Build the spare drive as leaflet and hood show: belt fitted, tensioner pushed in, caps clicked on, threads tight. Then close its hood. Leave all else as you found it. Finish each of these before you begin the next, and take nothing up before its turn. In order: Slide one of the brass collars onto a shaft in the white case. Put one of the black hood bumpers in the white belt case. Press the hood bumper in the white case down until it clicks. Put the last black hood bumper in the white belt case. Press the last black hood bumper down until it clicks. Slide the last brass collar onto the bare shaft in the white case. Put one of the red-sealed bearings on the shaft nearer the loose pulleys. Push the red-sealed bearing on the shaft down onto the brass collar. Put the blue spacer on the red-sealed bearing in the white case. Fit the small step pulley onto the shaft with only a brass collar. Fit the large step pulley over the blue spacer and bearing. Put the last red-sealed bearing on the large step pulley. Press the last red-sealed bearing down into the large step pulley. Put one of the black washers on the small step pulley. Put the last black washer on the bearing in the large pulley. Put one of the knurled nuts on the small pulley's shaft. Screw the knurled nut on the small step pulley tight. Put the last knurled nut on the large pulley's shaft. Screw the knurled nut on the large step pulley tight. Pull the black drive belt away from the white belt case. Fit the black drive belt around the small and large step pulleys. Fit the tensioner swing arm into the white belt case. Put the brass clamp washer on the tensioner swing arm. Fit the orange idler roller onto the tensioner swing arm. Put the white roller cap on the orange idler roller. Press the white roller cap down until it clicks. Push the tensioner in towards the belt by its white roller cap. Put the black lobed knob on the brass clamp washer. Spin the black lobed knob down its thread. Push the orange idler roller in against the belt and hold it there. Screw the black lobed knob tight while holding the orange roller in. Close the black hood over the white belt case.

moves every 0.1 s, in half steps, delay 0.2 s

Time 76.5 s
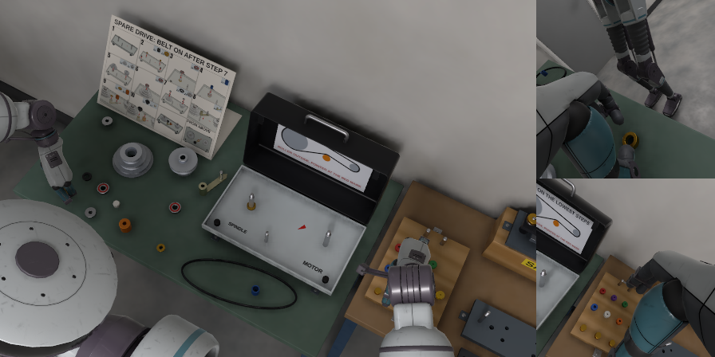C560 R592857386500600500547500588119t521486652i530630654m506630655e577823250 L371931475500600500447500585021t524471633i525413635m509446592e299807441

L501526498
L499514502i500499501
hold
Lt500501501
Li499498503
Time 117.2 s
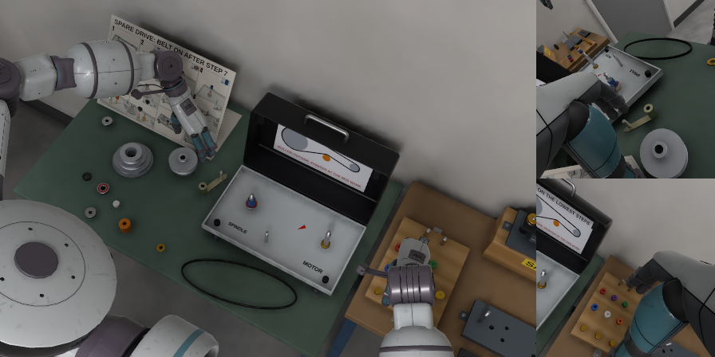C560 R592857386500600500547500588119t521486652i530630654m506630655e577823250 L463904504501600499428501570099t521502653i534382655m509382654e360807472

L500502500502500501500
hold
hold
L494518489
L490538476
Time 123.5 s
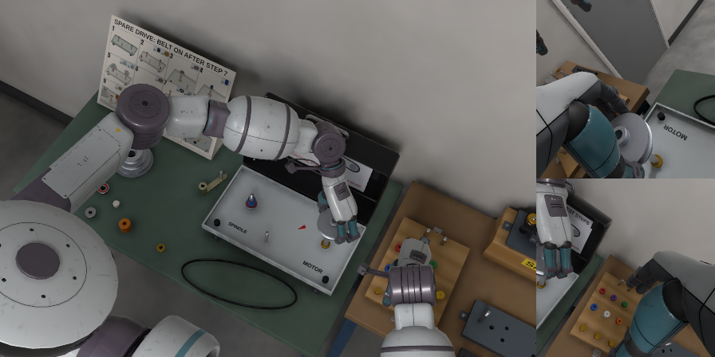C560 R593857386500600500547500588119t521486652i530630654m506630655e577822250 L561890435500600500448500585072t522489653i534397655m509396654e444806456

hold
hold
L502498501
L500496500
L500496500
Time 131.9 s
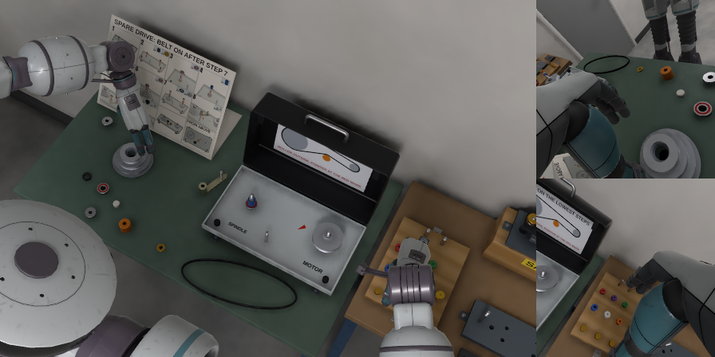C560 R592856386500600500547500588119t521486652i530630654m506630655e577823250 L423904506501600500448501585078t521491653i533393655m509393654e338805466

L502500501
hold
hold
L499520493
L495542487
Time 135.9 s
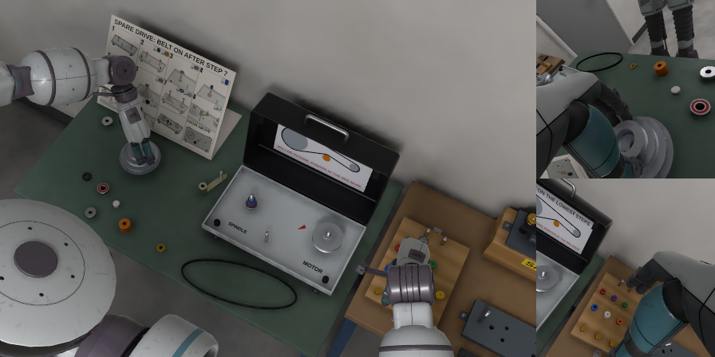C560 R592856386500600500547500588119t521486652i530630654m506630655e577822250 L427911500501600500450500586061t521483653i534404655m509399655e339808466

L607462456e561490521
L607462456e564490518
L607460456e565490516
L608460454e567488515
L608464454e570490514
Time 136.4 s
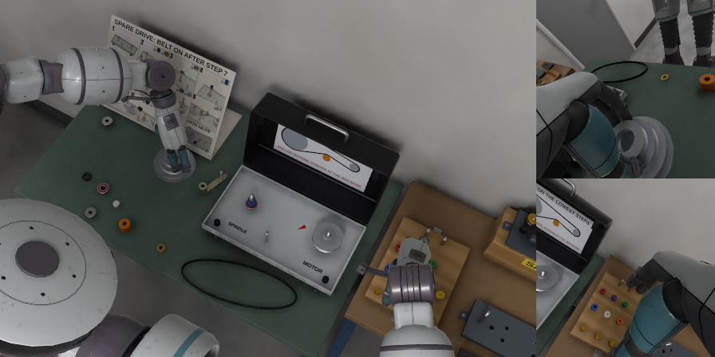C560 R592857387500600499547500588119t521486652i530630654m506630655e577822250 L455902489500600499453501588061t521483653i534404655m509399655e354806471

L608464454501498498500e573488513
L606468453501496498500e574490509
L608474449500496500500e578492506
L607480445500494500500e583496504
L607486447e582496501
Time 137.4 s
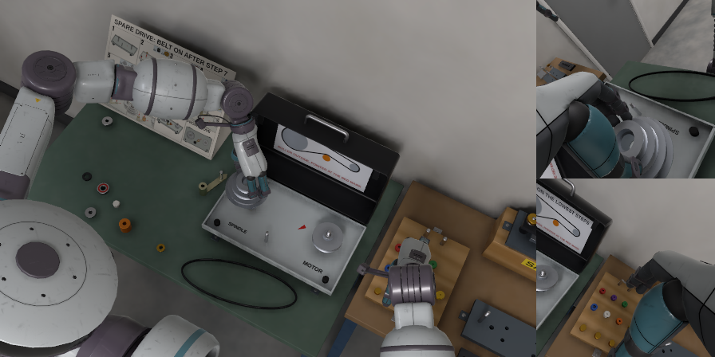C560 R593857386500600500547500588119t521486652i530630654m506630655e577822250 L506892464500600500448500586061t521483653i534404655m509399655e392803473

hold
hold
L496506500
L493518501
L491530501
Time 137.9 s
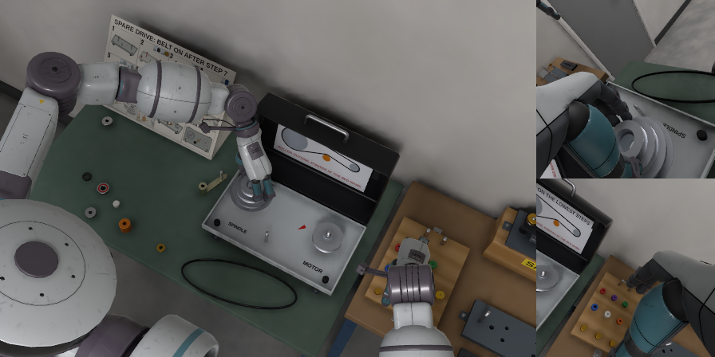C560 R592857386500600500547500588119t521486652i530630654m506630655e577823250 L508893464500600500447500585061t521483653i534404655m509399655e394804473

L496528500
L500526500
L501528498e510514496
L501538498e512518496
L500542500e512522496
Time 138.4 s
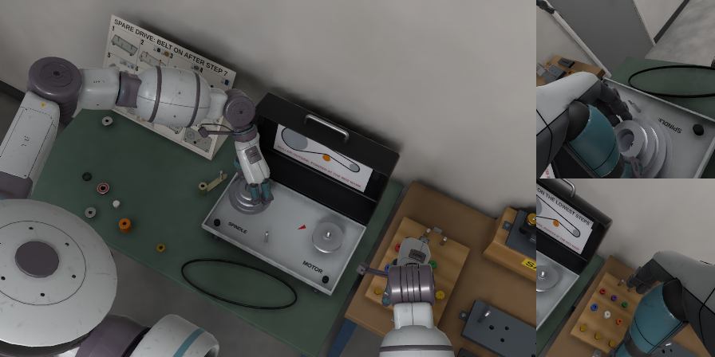C560 R592857386500600500547500588119t521486652i530630654m506630655e577822250 L507899464500600500447500585061t521483653i534404655m509399655e393808473

L498542499e510524496
L498530499e508516497
L498532499e507516499
L498532499501500503500
hold
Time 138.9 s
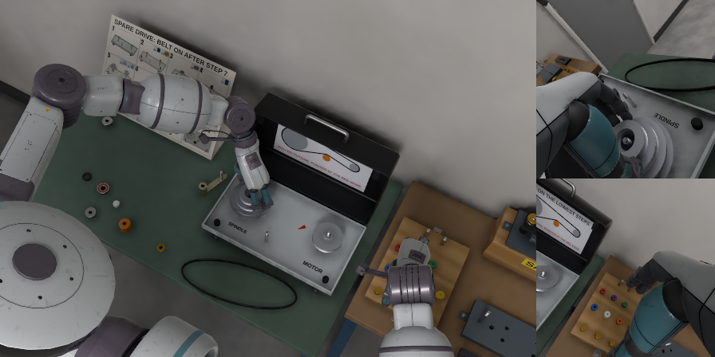C560 R592856386500600500547500588119t521486652i530630654m506630655e577822250 L507906464501600500448501585060t522483653i534405655m509400655e395812472

hold
hold
L499518502
L498508504
L498506504
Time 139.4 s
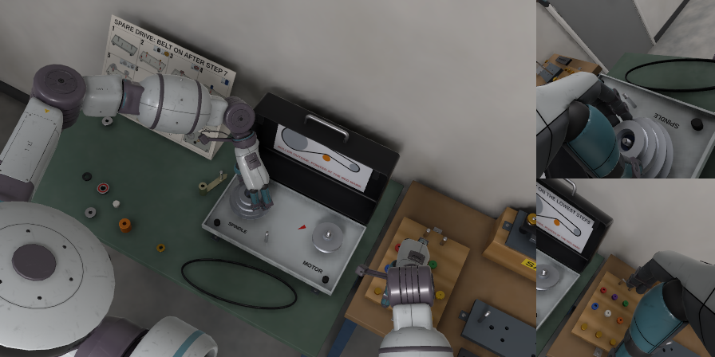C560 R592857386500600499547500588119t521486652i530630654m506630655e577822250 L507906464501600499447501585060t522483653i534405655m509400654e395812472

hold
L496506498
hold
L499506497
hold
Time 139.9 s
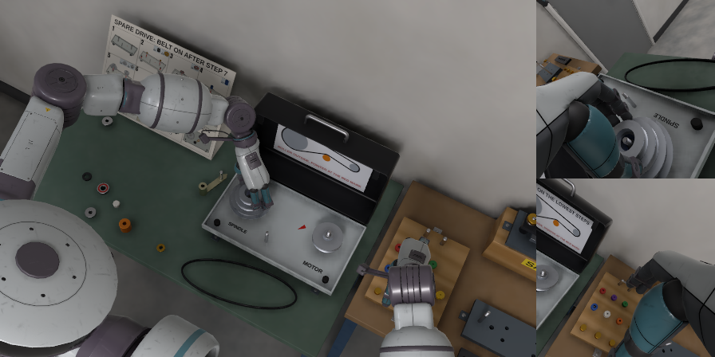C560 R592857386500600500547500588119t521486652i530630654m506630655e577823250 L507906464501600499448501585060t522483653i534405655m509400655e395812472

L501506498
L501506498
L500506500
L502506501
L499506502
L499508502
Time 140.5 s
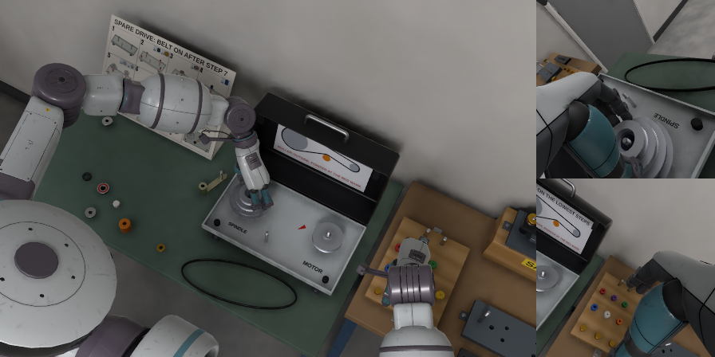C560 R592856386500600500547500588119t521486652i530630654m506630655e577822250 L507906464500600500447500585060t522483653i534405655m509400655e395812472

L497518501
L498530499
L498532499
hold
hold
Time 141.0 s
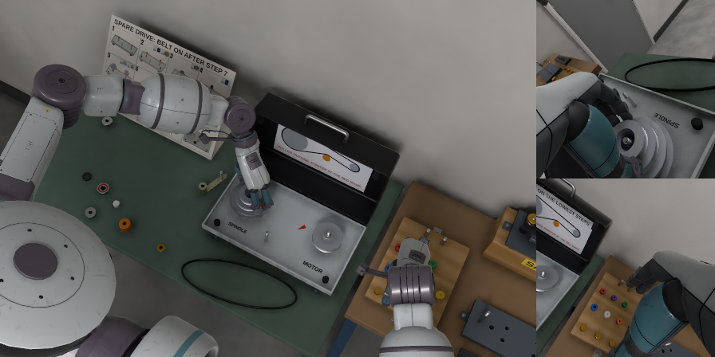C560 R592856386500600500547500588119t521486652i530630654m506630655e577822250 L507906464501600500448501585060t522483653i534405655m509400655e395812472

hold
hold
L498518504e506500500
L498508504e506492502
L498506504
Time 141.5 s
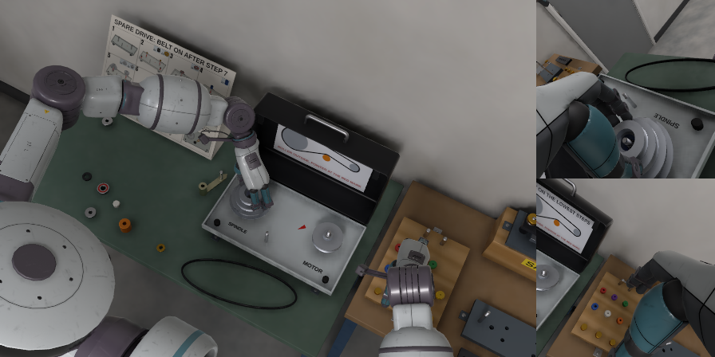C560 R592857386500600500547500588119t521486652i530630654m506630655e577822250 L507906464501600499447501585060t522483653i534405655m509400654e395813472

L495506502
L494506500
L495506496
L498506495
L500506496
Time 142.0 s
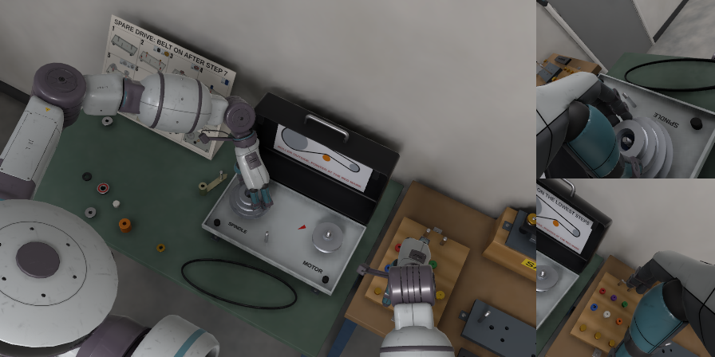C560 R592857386500600500547500588119t521486652i530630654m506630655e577823250 L507906464501600499448501585060t522482653i534404655m509399655e395812472

L502506496
L503506497
L504506500
L503506503
L500506504
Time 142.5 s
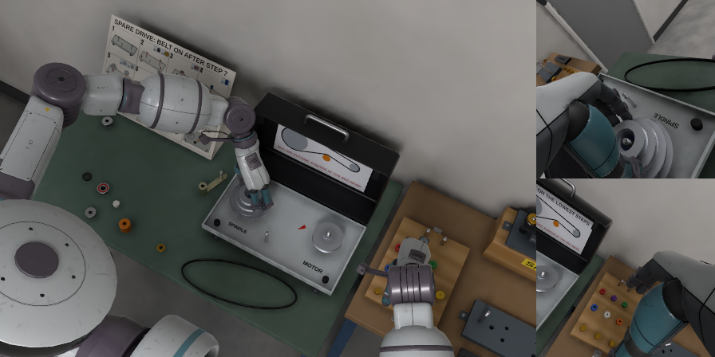C560 R592856386500600500547500588119t521486652i530630654m506630655e577822250 L507906464500600500447500585060t521483653i534405655m509400655e395811472

L498508504
L497512501
L496520498
L498526499
L498530499
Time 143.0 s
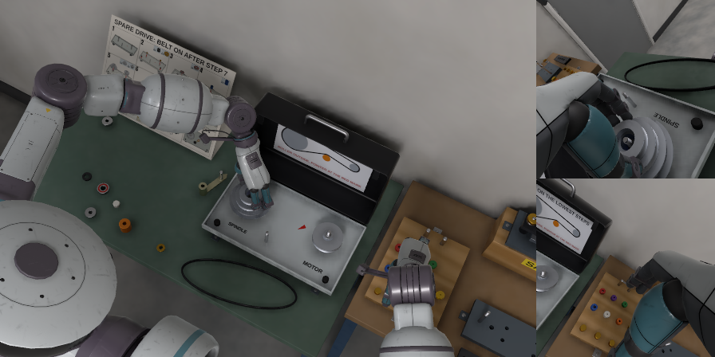C560 R592856386500600500547500588119t521486652i530630654m506630655e577822250 L507906464500600500448501585060t522482653i534405655m509399655e395812472

L498532499
hold
hold
hold
hold
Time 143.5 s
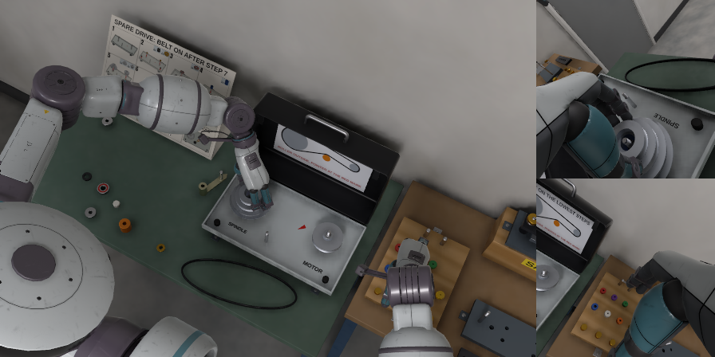C560 R592857386500600500547500588119t521486652i530630654m506630655e577822250 L507906464501600500447501585060t522483653i534405655m509400654e395813472

L500518504e509500499
L500508506e508494501
L498506506e504494502
L494506504e500496500
L492506499e498498499
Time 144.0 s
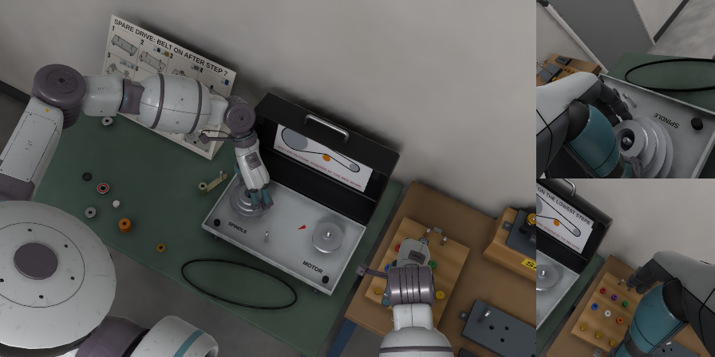C560 R592857386500600500547500588119t521486652i530630654m506630655e577822250 L507906464501600499448501585060t522483653i534405655m509400655e395812472

L493506495e498498499
L497506492e503498499
L502506494e507500499
L506506496e512502498
L507506499e512504498
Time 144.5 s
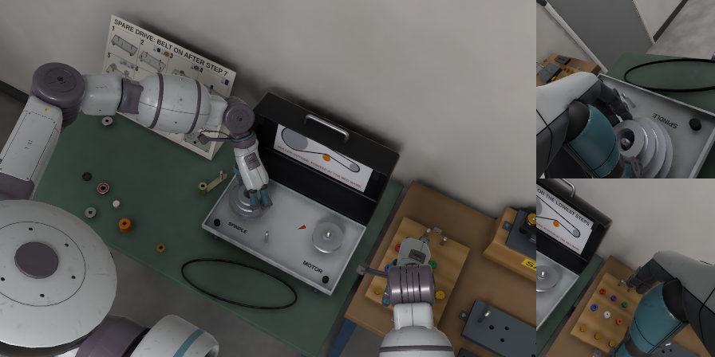C560 R592856386500600500547500588119t521486652i530630654m506630655e577823250 L506906464501600500447501585060t521482653i534405655m508399655e394811472

L506506502e510504498
L504504506e509504499
L501496509e502498501
L495496507e500498500
L493504501e498502499
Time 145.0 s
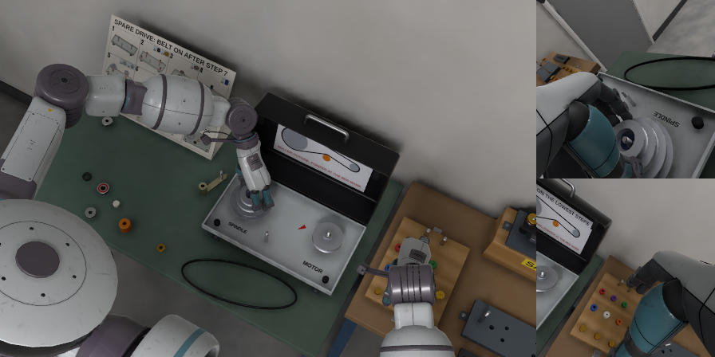C560 R592856387500600500547500588119t521486652i530630654m506630655e577822250 L508907464500600500448500585060t522482653i534404655m509399655e396812472

L494510498e498506499
L495518496e501508498
L498516499e503508499
Le503502499
L498504499
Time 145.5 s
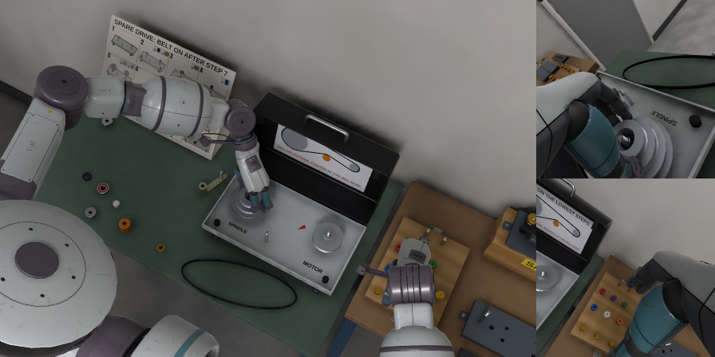C560 R592856386500600500547500588119t521486652i530630654m506630655e577822250 L507910464500600500448500585060t521481653i534404655m508399655e396813472

hold
hold
hold
L501500498
L503498497
L505502498
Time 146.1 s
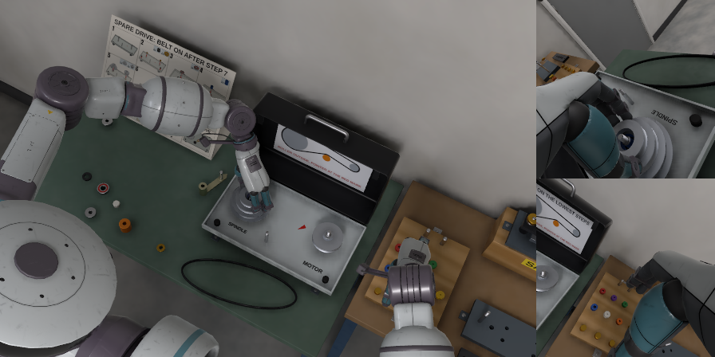C560 R592857386500600500547500588119t521486652i530630654m506630655e577822250 L507910464500600500447500585060t521481653i534404655m508399655e396814471

L503506499
L503512499
L501518498
hold
L501502503
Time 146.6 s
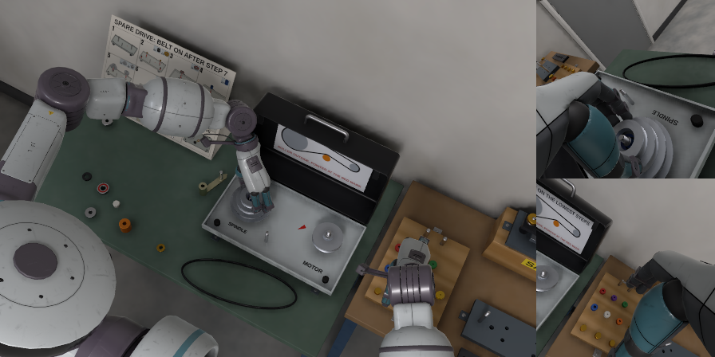C560 R592856386500600500547500588119t521486652i530630654m506630655e577822250 L508911463500600500448500585060t521481653i534404655m509399655e397814471

hold
hold
hold
hold
L500504500t503458489
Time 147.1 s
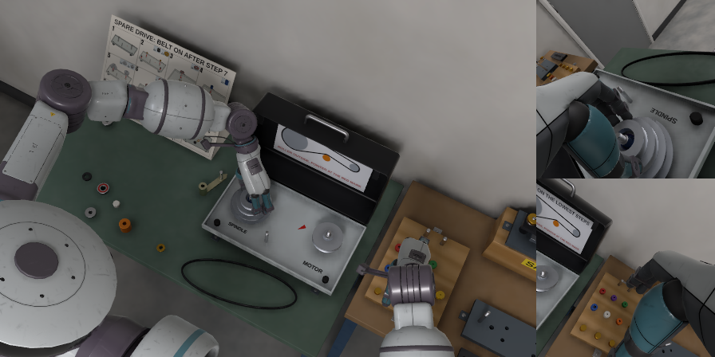C560 R592856386500600500547500588119t521486652i530630654m506630655e577822250 L508913464500600500448500585060t522481653i534404655m508399655e397816471

Lt502468493i498517496m500518495
L500504500t500489499i499503499m500506498
Lt500504500i499494499m501498499
Lt500507500i499492499m501497499
Lt500507500i500492500
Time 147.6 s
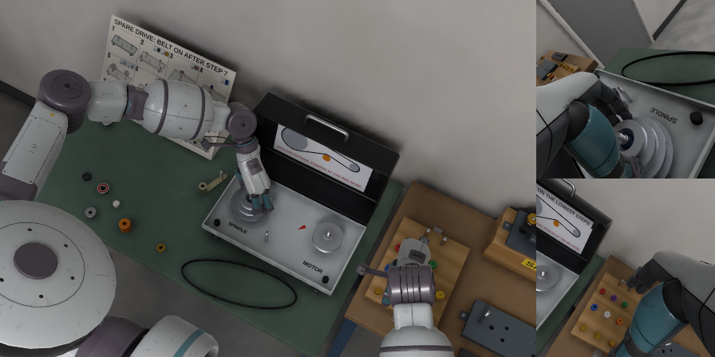C560 R592856386500600500547500588119t521486652i530630654m506630655e577822250 L508913464500600500447500585061t522482653i534403655m509398655e397816471

Lt499507500i500496500
Li500500501
Li500501500
hold
hold
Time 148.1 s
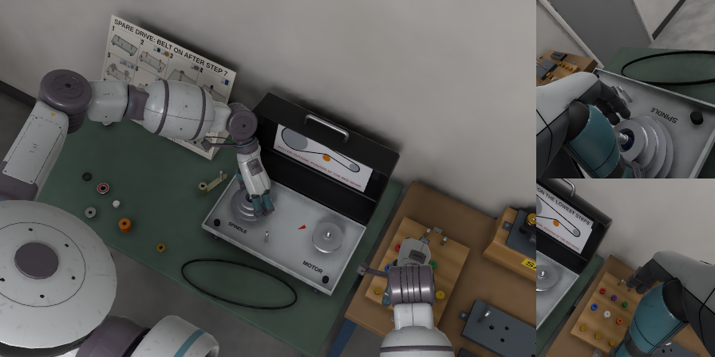C560 R592857386500600500547500588119t521486652i530630654m506630655e577822250 L508913464500600500447500585074t521490653i533396655m509396654e397816471

hold
L500484500t501499500e498486504
L500468500e495476507
L502460501t501498500e493474506
L500468500t500498500e494482504
L500480500
hold
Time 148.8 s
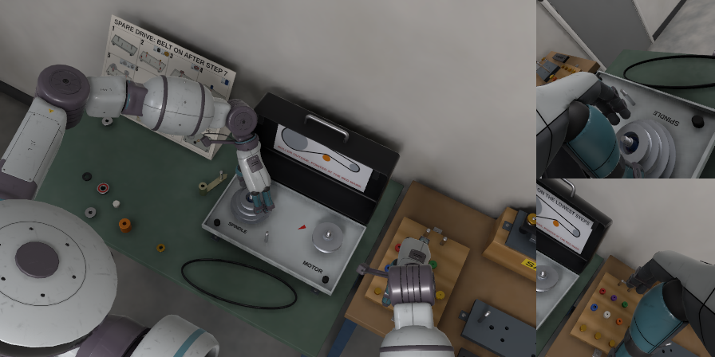C560 R592857386500600500547500588119t521486652i530630654m506630655e577822250 L508908464500600500448500585073t522490653i533396654m509396654e396812472

hold
hold
hold
hold
hold
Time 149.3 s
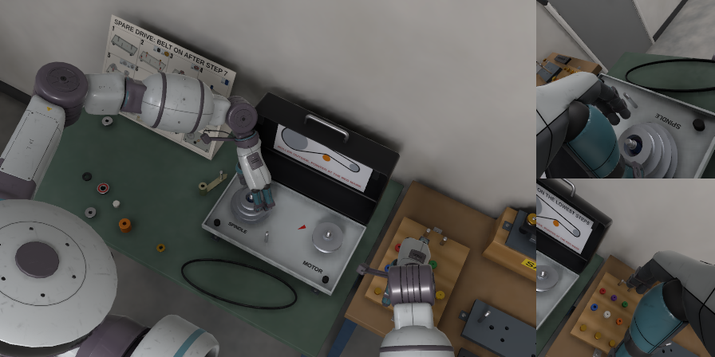C560 R592857386500600500547500588119t521486652i530630654m506630655e577823250 L508906464500600500447500585072t521488653i533396654m509396654e396811472

Lt500500501i500498500m499502500
Lt500506501i497491501m498516495
Lt500516501i493483501m498536476
Lt500522499i490479499m499542454
Lt500518497i492484497m501531452
Lt500510498i495492498m501514465
Lm501504484
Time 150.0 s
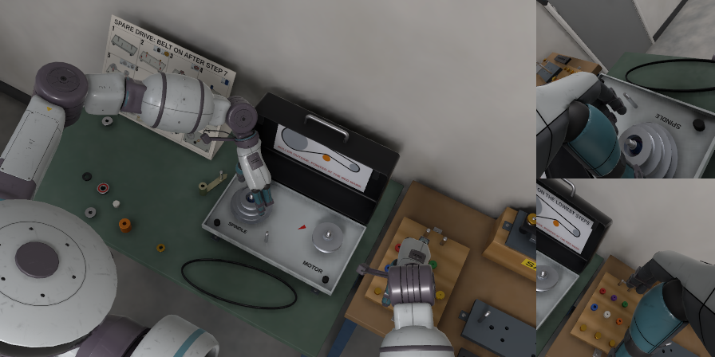C560 R592857386500600500547500588119t521486652i530630654m506630655e577823250 L508906464500600500447500585078t521504654i527378655m507432629e396811472

Lm500501493
hold
hold
L472486506500506500500
L442474510500512500500t500494501i499502500
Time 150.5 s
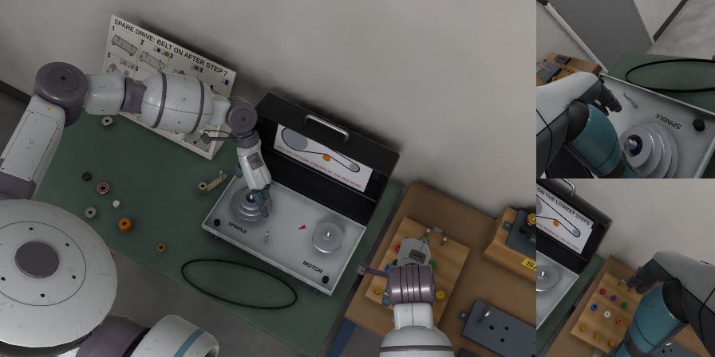C560 R592857386500600500547500588119t521486652i530630654m506630655e577823250 L508906464500600500447500585084t521514652i522373654m508446593e396811472

L411476517499514502500t500491501i499505501e430478508
L395494517499514502500t500489501i500507501e425484504
L388508521499516502500t500489500i500506499e421492502
L389514521499516502500t500489500i500505498e421498498
L392520520498514504500t500489500i500504498e424500495
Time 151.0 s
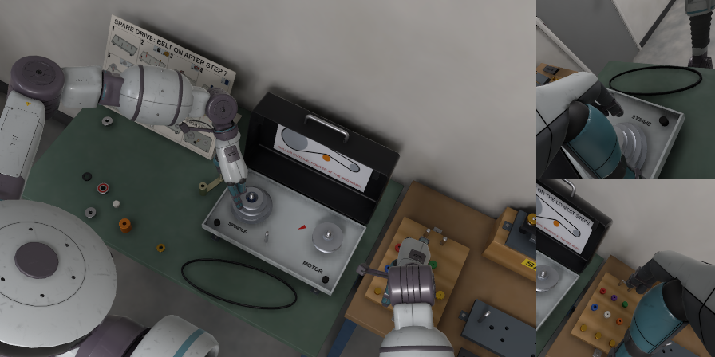C560 R592857386500600500547500588119t521486652i530630654m506630655e577823250 L493902466500600500455500589070t522505653i521382656m508446593e383807474

L392518520499512502500t500490499i500505499e425498493
L389520521499510502500t500490495i500507500e424500490
L388522521499510502500t502489487i500510496e425502488
L391522522499508502500t503489481i501511490e426500485
L392522520499506502500t502494487i502510485e427500483
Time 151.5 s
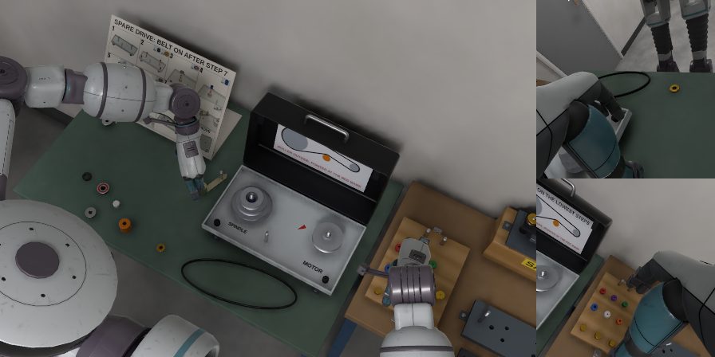C560 R592857386500600500547500588119t521486652i530630654m506630655e577823250 L462907472499600500467500594046t522485650i522393654m508446593e363807472

L392520520499506502500t501496492i503509485e427498478
L391520518t500493497i499503505m500500498e426498476
L390518519500502500500t500499499i499497504m501500500e426496474
L390522515i500501497e427498472
L390522515t500494501i503512491m500500498e428500470
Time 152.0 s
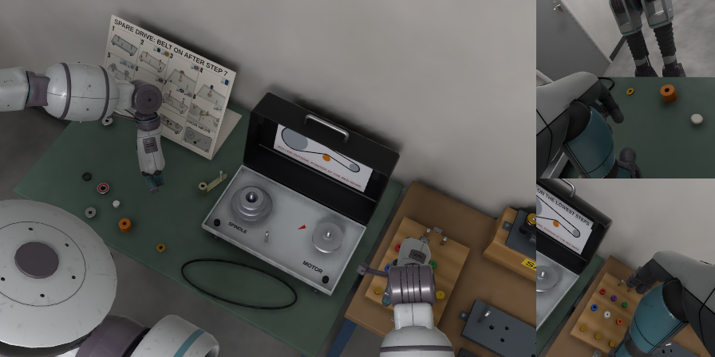C560 R592856386500600500547500588119t521486652i530630654m506630655e577823250 L435912478499600500471500596027t524473633i523406644m508446592e343807467

L394520517t501482497i504522490m500501496e432498470
L406524513500500500500t502475492i504525490e446500473
L428522511t499506500i499493499m500500502
L458512507t499517502i498482502
Lt499519504i497481503
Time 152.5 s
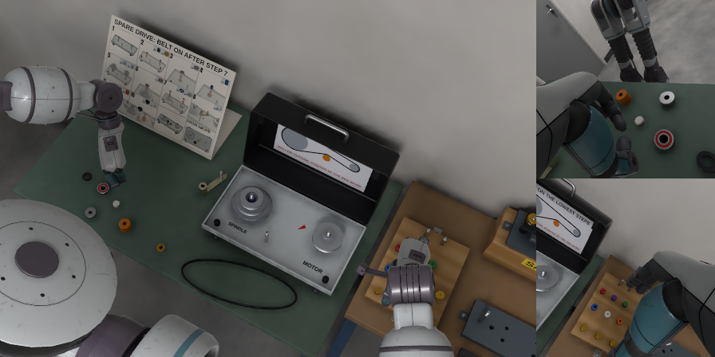C560 R592857386500600500547500588119t521486652i530630654m506630655e577823250 L409918481501600500471500596000t526455629i528430631m509447589e326807460

L500502500
hold
hold
hold
L490520494
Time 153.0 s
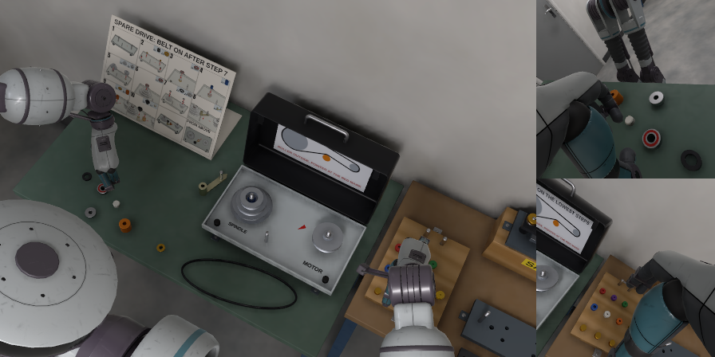C560 R592857386500600500547500588119t521486652i530630654m506630655e577822250 L405919482500600500472500596028t524475633i525409635m509446592e323807459

L479544487
L473562482
L476560486e500520496
L485550489e504516500
L493538495e510514502
L499532497e509514504
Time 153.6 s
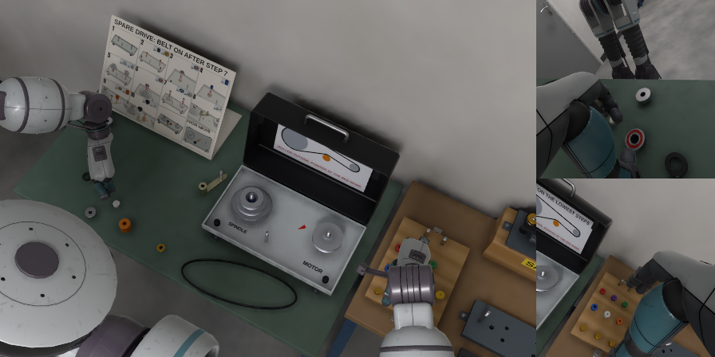C560 R592857386500600500547500588119t521486652i530630654m506630655e577822250 L401929479500600500471500596028t524475633i525409635m509446592e322811457

L500526500
L499520497
hold
Li500499502
hold
